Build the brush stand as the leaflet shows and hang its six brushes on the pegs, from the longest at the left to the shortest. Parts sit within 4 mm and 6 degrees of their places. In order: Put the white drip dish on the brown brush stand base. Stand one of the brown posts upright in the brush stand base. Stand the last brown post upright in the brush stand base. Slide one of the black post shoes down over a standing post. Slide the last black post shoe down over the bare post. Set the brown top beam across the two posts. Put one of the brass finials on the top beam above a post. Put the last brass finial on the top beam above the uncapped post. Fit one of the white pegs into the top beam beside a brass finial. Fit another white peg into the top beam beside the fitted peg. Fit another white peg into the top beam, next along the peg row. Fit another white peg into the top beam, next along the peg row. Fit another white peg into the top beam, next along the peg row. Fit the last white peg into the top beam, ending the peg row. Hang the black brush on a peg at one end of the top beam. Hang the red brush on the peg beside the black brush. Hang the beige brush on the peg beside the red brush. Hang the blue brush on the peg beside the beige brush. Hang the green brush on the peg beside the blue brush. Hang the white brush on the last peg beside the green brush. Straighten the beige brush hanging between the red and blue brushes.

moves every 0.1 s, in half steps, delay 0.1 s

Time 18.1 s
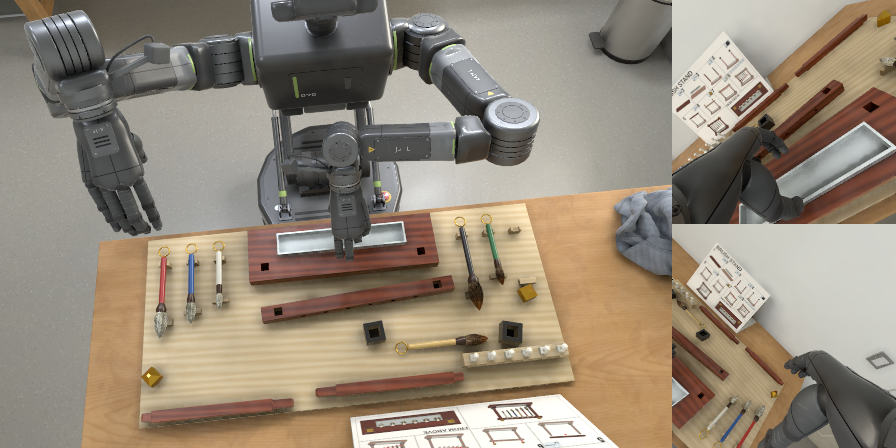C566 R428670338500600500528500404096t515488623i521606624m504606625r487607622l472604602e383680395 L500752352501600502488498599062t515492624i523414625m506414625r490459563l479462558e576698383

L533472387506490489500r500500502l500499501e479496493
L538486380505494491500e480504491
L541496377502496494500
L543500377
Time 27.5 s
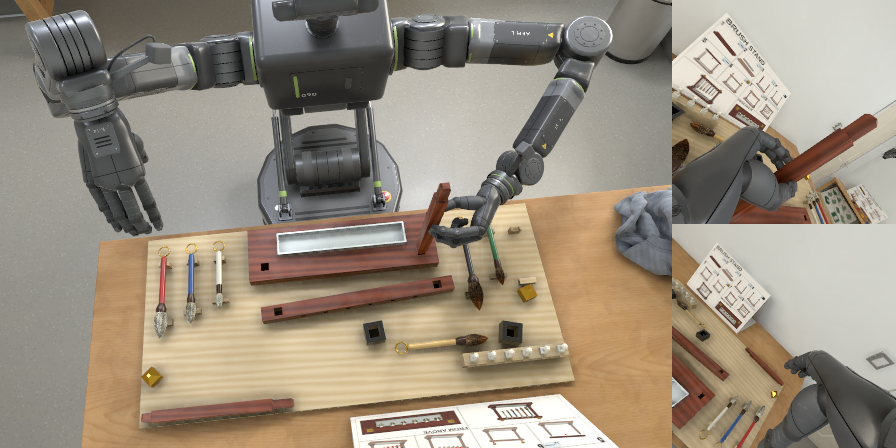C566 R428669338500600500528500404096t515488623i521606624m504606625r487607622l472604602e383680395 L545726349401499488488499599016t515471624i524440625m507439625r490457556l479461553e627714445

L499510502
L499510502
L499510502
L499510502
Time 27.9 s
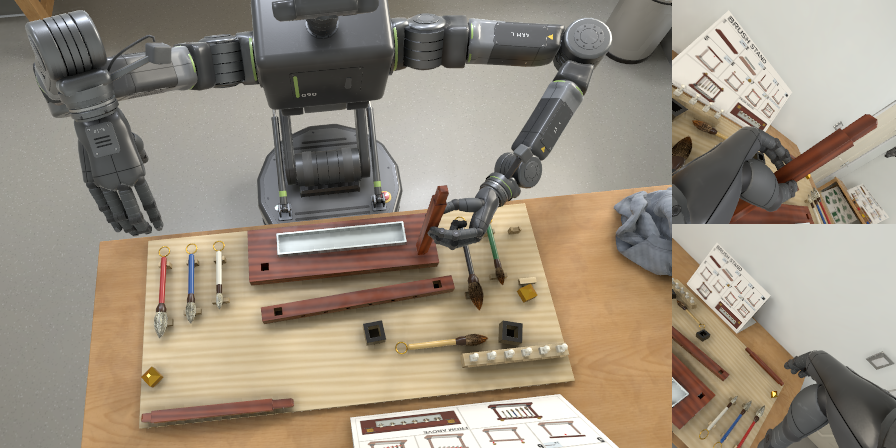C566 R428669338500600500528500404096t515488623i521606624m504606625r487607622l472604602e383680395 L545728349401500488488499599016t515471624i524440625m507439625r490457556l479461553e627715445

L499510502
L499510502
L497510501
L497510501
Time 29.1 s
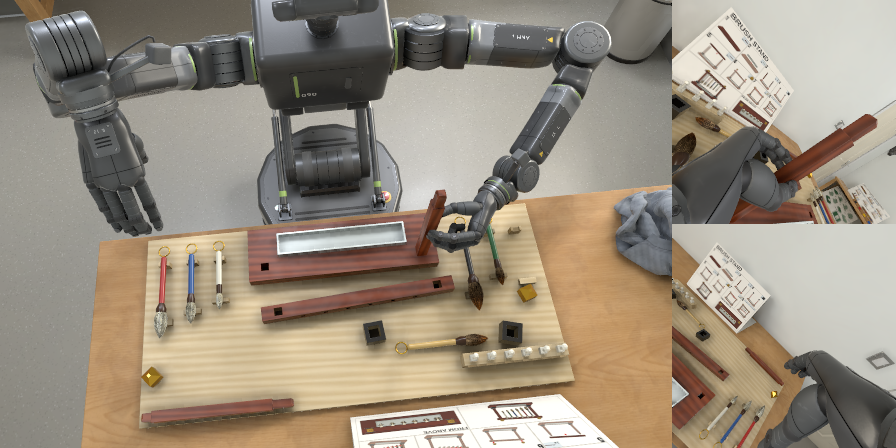C566 R428670338500600500528500404096t515488623i521606624m504606625r487607622l472604602e383680395 L545731349401500488488499599016t515471624i524440625m507439625r490457556l479461553e627716444

hold
Ri501500500r500495501
Rm501500500r500472499l501485506
Ri502500500m502500500r501440477l505454502
Rr502441452l507436478
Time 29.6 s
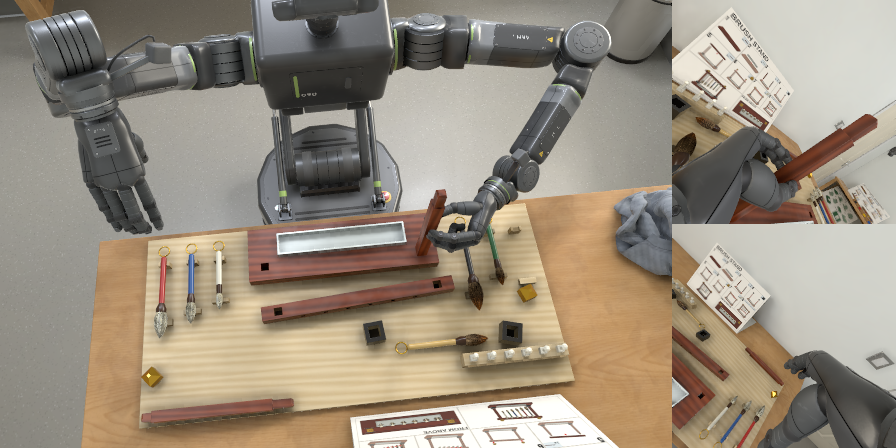C566 R428669338500600500528500404096t515488623i522605624m504606625r487598623l472602604e383680395 L545731349401500488488499599016t515471624i524440625m507439625r490457556l479461553e627716444

Rr504465447l506452454
Rr502491466l504479458
Rl501499476
hold
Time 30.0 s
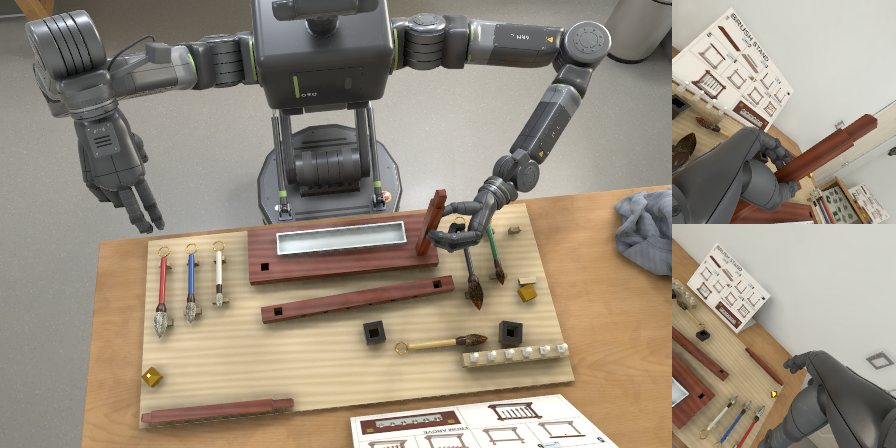C566 R428669338500600500528500404096t515488623i523606624m506606625r490540569l478538567e383680395 L545731349401500488488499599016t515471624i524440625m507439625r490457556l479461553e627716444

R506498502499500496500t500504501i501493501m500496500r500500499l501501497 Lt501486497i499507498m500506498l500501501
R519500500502500488500t500510501i501487501m500490500 L497498501t500498500i500501500m500501500l500500501
R538502500504500474500t500511501i500486501m500488500 Lt500501500i500499500m500499500l500499500
R564502498506502456500t500512500i500488500m500488500 L499498502t500501500i500498500m500498500l500499500
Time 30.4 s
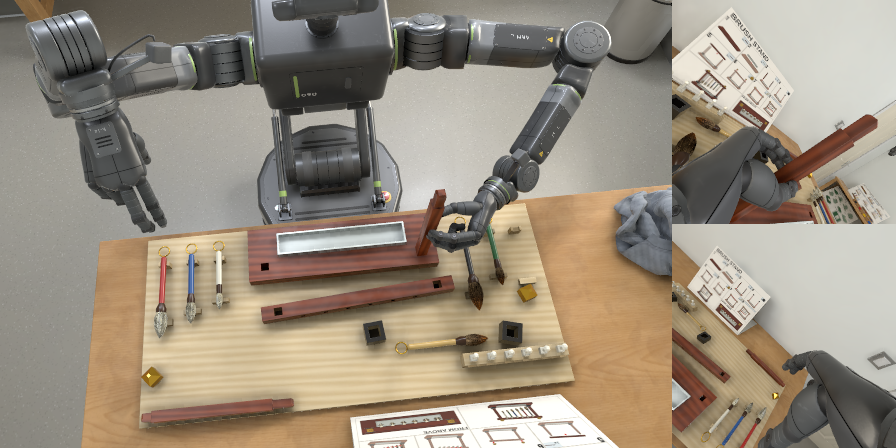C566 R430670338503600500528499404094t515492624i524598625m506602625r490540567l479539560e383680395 L545731349401500488488499599018t516472625i524439625m507439625r489457556l479461554e627716444

R582498500509504440500t500512500i500488500m500488500 L501498503t500501499m500498499
R590494501516504432500t500513500i500489500m500488500 Lt500502500i500497500m500497500l501500500
R589488504522506427500t500514500i500489500m500488500 L503496503t500507500i500492500m500492500r500502502l501500501
R585480505527508425500t500511500i500495500m500489500 L508496503t500506500i500492500r500501504l500500503
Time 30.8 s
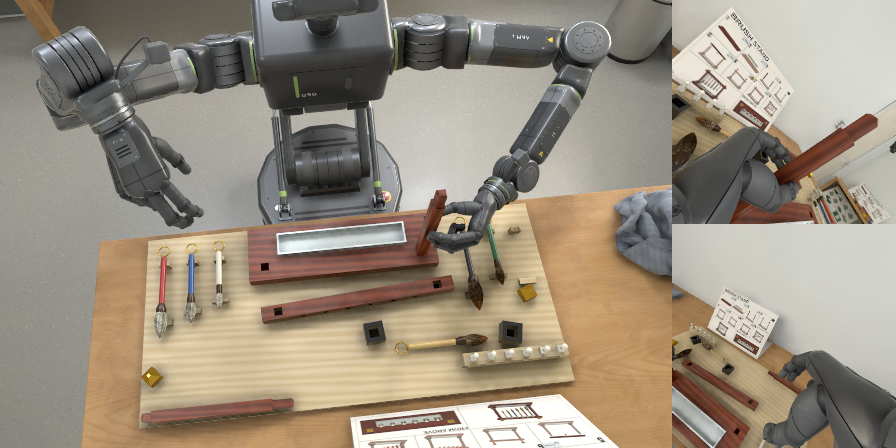C566 R446669337537593506525496403063t515507624i524583626m506587625r490540566l479539560e383685392 L545732349401500488488499599022t516474624i524437625m507437625r489457556l478460553e627716444

R578472507532508424500t500503500i500496500m500495500e488536492 L516498503t500503500r501503505l500500503
R568464506536508423500t500502500i500498500m501496500e491536491 L523498506m499498500r500501506l500500503
R556460502539508427500i500497500e493536489 L534496507t500499500
R546456496543508428500t500511499i499494499m500494499r500500498l500500498e492540491 L540498507r500500504l501500502
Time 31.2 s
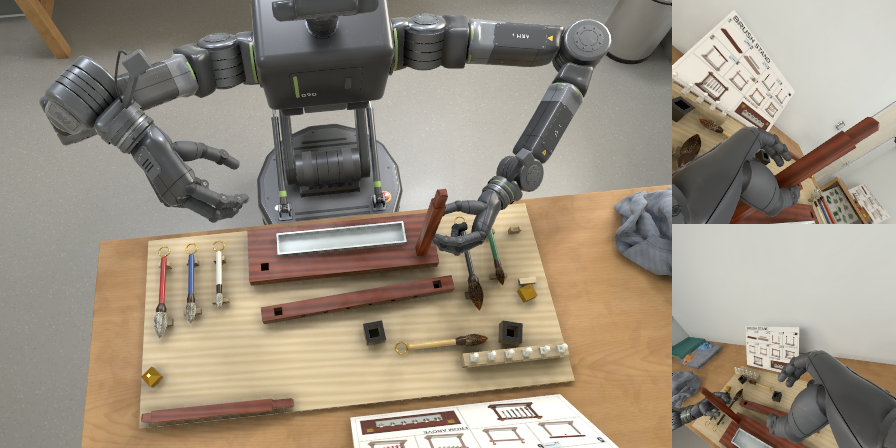C566 R463664338577561519520505402046t515516624i524576626m506577625r490540566l479539560e381692389 L548731349401500488488499599035t516479625i524429625m507429625r490460561l478460556e627716446

R537454491547508429500t500502500i500500499m500499500r500500499l500500499 L542498506e500512525
R523454487549510430500i500501500 L536498506r500500502
R513454479551510430500r500500501l500500501 L526498504r500500502l500500501
R503454473552508431500 L511496504
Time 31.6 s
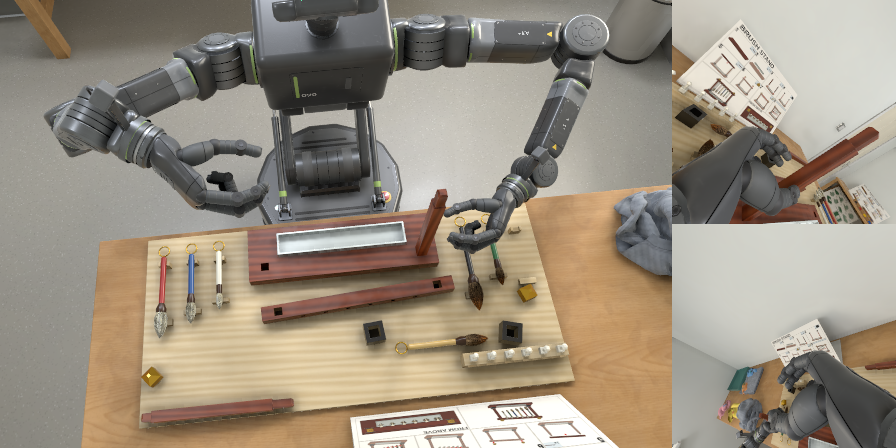C566 R471654337596512525521524405039t515520624i523574625m506574625r490540565l479539559e380699387 L555732350401500488488499599034t516478625i524429625m506429625r490460565l479460558e628718451

R494458468554506434500
R485464461556506434500 L499498502
R479470455555506436500e493518502
R473476449555506436500e492510506
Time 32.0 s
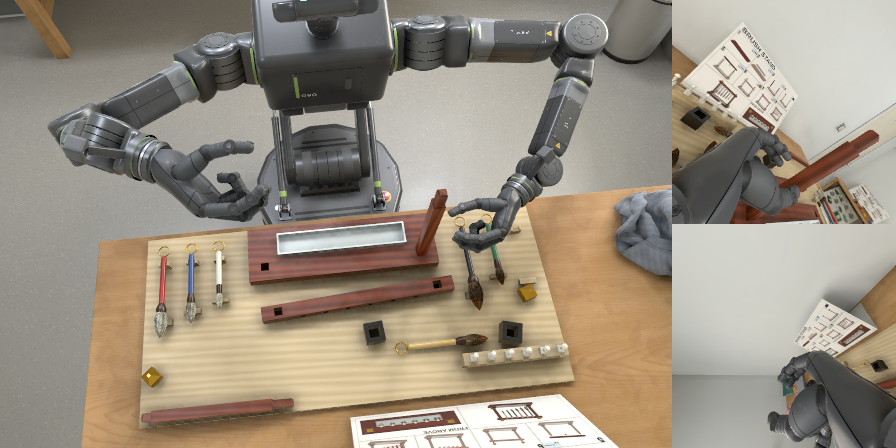C566 R471643330591462515533544417042t515518624i524575625m507575625r490540566l478539560e379704386 L557732351401500488488499599034t516478625i524429625m506429625r490460566l478460559e628718451

R468484445554506438500
R461492441556506439500
R458500437556504441500
R454508434554504440500
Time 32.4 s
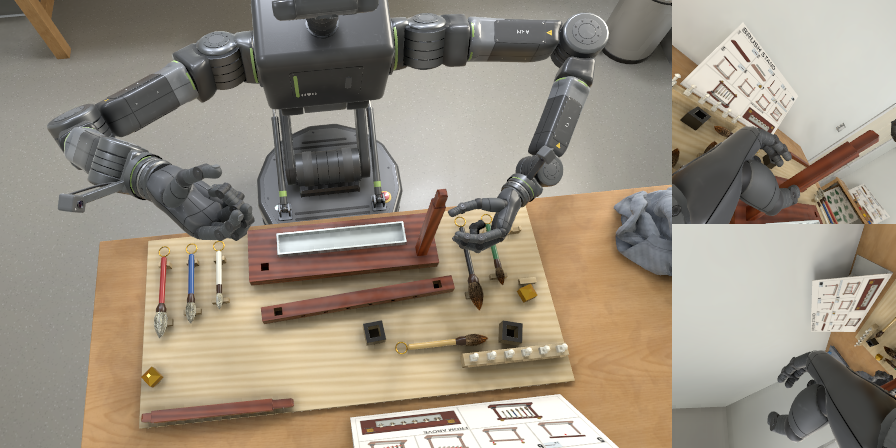C566 R464639318567426491551555434042t515518624i524575625m507575625r490540566l478539560e377706388 L557732351401500488488499599034t516478625i524429625m506429625r490460566l478460559e628717451

R454516434554504440500
R451526433552506439500
R456526443544506449500
R472518465527504469500
